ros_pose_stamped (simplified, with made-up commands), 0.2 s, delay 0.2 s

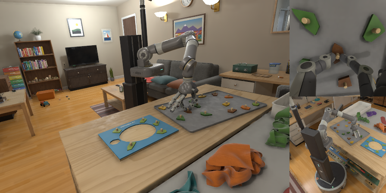R 572 -220 36, 0 0 -100, -58 -81 0, 8, tips 0 -17 176, 30 123 158, 0 14 178, -30 123 158. Base. Camera 1021 -1159 476, -62 72 -32, 77 63 -8
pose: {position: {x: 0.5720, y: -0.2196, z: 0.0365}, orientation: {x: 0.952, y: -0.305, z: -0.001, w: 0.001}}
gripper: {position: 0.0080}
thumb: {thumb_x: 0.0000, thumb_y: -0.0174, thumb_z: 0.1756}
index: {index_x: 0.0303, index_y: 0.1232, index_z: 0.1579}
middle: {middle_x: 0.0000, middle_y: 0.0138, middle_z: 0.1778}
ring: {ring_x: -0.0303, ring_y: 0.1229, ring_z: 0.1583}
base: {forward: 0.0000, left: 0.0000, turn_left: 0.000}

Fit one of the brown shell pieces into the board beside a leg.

pose: {position: {x: 0.5681, y: -0.2297, z: 0.0597}, orientation: {x: 0.958, y: -0.288, z: -0.001, w: 0.002}}
gripper: {position: 0.0000}
thumb: {thumb_x: 0.0000, thumb_y: -0.0094, thumb_z: 0.1720}
index: {index_x: 0.0303, index_y: 0.1099, index_z: 0.1683}
middle: {middle_x: 0.0000, middle_y: -0.0003, middle_z: 0.1715}
ring: {ring_x: -0.0303, ring_y: 0.1098, ring_z: 0.1685}
